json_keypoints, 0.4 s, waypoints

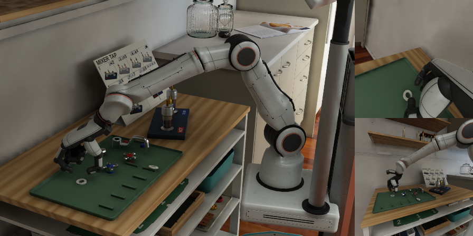R 708 278 37, 0 0 -100, 99 14 0, 23, tips 24 35 155, 24 98 156, 9 62 106, -14 57 94, -30 55 84. Base. Camera 106 1601 857, 19 -90 -40, -98 -21 1
{"arm": {"points": [708.0, 278.6, 157.3, 686.2, 275.3, 37.3, 729.2, 281.2, 37.2], "thumb": [23.8, 35.1, 155.1], "index": [23.9, 97.7, 156.1], "middle": [8.7, 61.8, 105.6], "ring": [-13.8, 57.2, 94.0], "little": [-29.9, 55.0, 84.5]}, "base": [0.0, 0.0, 0.000]}

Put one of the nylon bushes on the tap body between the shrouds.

{"arm": {"points": [708.5, 275.7, 119.5, 686.8, 272.9, -0.5, 729.9, 278.8, -0.5], "thumb": [23.9, 35.0, 155.0], "index": [23.6, 98.5, 156.7], "middle": [8.7, 61.8, 106.5], "ring": [-13.8, 57.3, 94.2], "little": [-29.5, 55.0, 84.4]}, "base": [0.0, 0.1, 0.000]}
